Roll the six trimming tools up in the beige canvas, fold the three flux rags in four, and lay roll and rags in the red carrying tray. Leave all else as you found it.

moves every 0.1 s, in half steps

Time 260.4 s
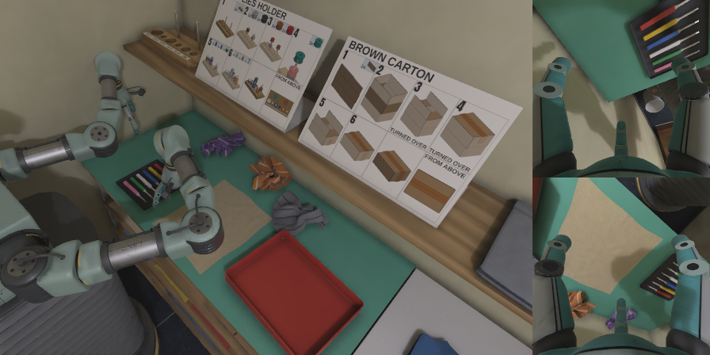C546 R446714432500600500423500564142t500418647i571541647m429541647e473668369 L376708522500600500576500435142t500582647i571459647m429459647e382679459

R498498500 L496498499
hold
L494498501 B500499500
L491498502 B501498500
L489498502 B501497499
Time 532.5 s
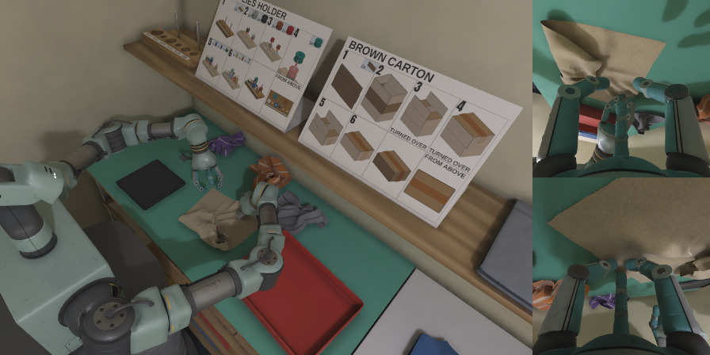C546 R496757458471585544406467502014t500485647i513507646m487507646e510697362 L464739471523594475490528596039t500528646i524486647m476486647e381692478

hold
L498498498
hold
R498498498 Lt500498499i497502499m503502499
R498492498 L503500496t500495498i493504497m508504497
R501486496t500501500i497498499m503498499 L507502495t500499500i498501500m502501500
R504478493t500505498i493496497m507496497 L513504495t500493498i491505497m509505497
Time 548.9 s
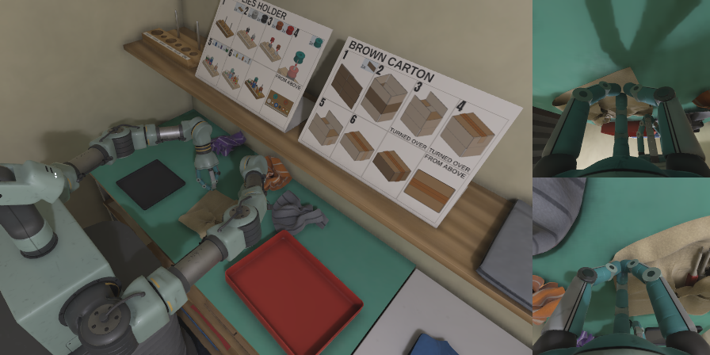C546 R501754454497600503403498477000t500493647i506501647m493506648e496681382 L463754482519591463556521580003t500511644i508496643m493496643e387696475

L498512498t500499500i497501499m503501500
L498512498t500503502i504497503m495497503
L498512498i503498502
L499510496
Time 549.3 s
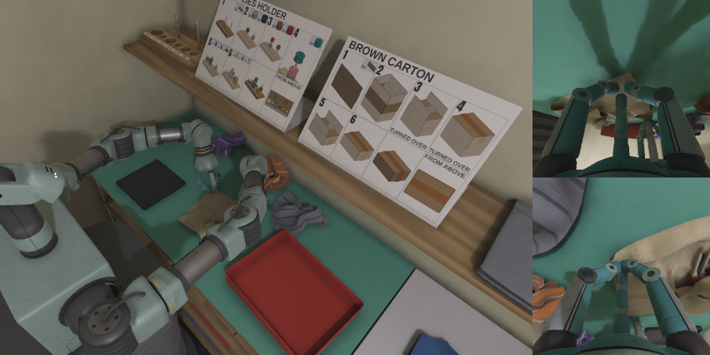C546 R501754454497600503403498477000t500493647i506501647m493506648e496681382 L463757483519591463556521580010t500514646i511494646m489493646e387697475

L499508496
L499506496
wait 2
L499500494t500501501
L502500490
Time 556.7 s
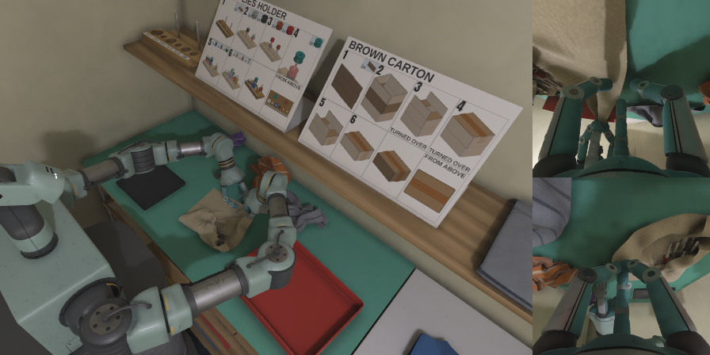C546 R502743445471591530406479474000t500494647i507501648m494506648e516683357 L493755465535583457521538590030t500523647i520489646m480488646e406702464

L499498494
L500500492
L503502486
L503502484
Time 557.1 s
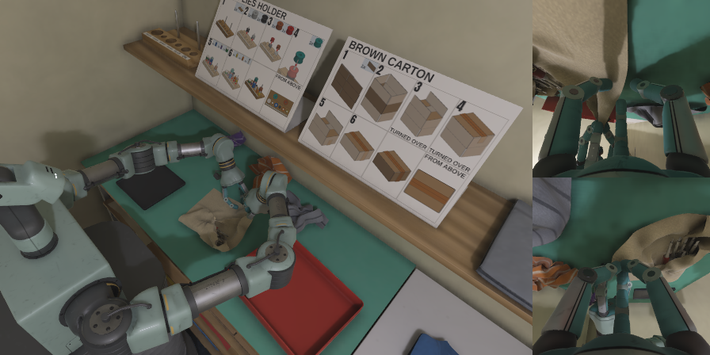C546 R502743445471591530406479474000t500494647i507501648m494506648e516683357 L493756464535583457521538590030t500523647i520489646m480488646e406702464

L504502480
L502500480
L500498480
L498498479
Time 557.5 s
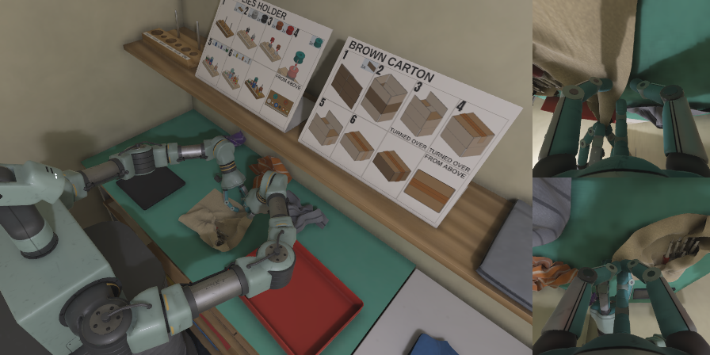C546 R502743445471591530406479474000t500494647i507501648m494506648e516683357 L494756461535583457521538590030t500523647i520489646m480488646e406704464

L496498479
L495498476
L492496480
L490496481e495514497
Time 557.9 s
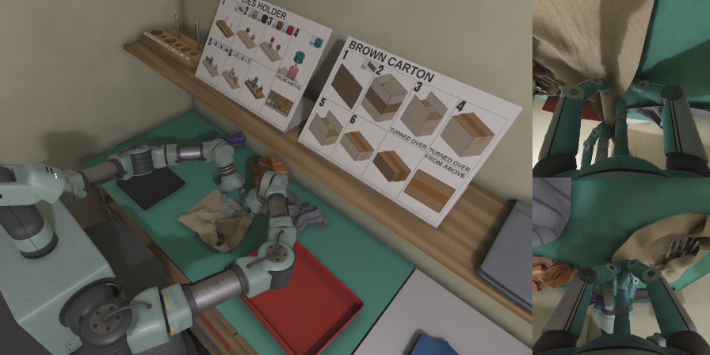C546 R502743445471591530406479474000t500494647i507501648m494506648e516683357 L493756458535583457521537590030t500523647i520489646m480488646e405705464

L487496485
L484498487
L484496488
L486498491
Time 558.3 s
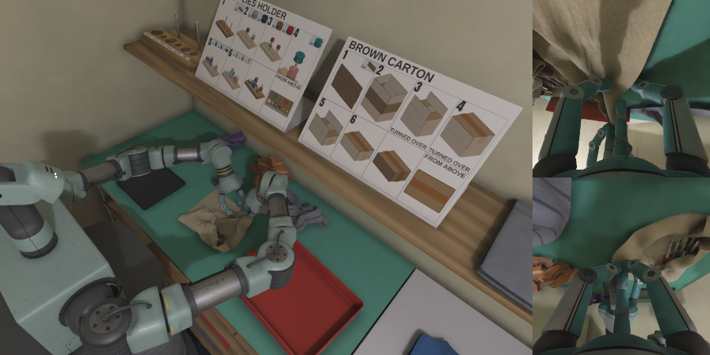C546 R502743445471591530406479474000t500494647i507501648m494506648e516683357 L491756456535583457521537590030t500523647i520489646m480488646e402707465

hold
hold
hold
L496496497
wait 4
R498498498502500500500 L496496499502502500500
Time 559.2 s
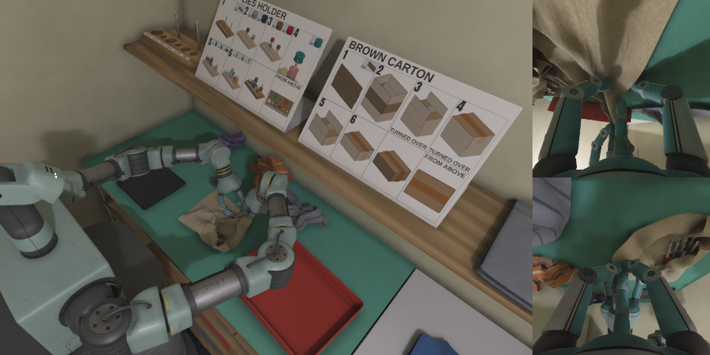C546 R502743445471591530406479474000t500494647i507501648m494506648e516683357 L491756456535583457521538590030t500523647i520489646m480488646e401707466

R498498498505500503500 L496496499502506502500
R498498498509500508500 L494496501505512503500
R499498496510500510500 L494494501507518506500
R501498496512500513500 L492494500509520506500
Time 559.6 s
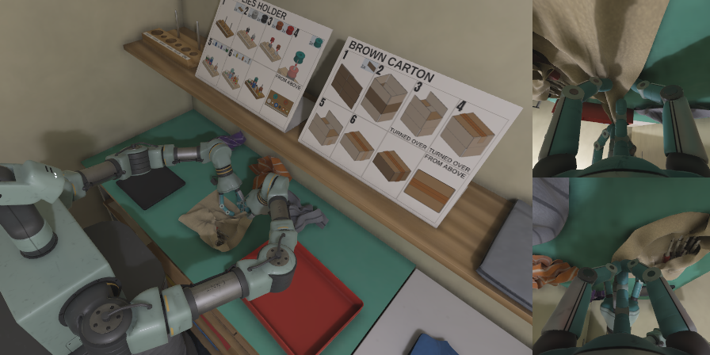C546 R502743445468589533407477473000t500494647i507501648m494506648e517685355 L490756456531585457525536590030t500523647i520489646m480488646e402705465

R499498496514500513500t500527481 L490494500511522508500
R499498496514500513500 L490494500511520508500
R501498496514500513500 L490494500511520508500
R499498496514500513500 L490492500509520508500
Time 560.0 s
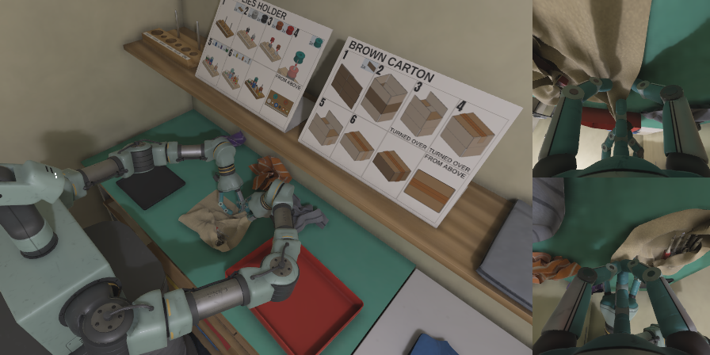C546 R502743445462584539408472471000t500494647i507501648m494506648e518689351 L488756456523588459534532588030t500523647i520489646m480488646e406701465

R501498496514500513500 L490494500509522508500
R499498496512500511500 L492494500509518506500
R500498498509500508500m533478469 L492494500507514506500
hold
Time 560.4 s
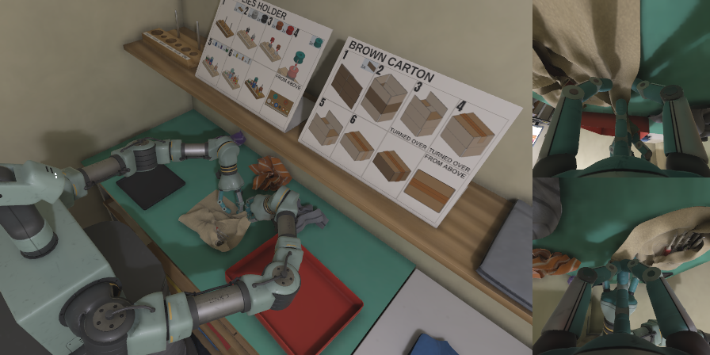C546 R502743444457578545410468469000t500494647i507501648m494506648e519692348 L487755457515591461542530586030t500523647i520489646m480488646e409698464

hold
hold
hold
hold
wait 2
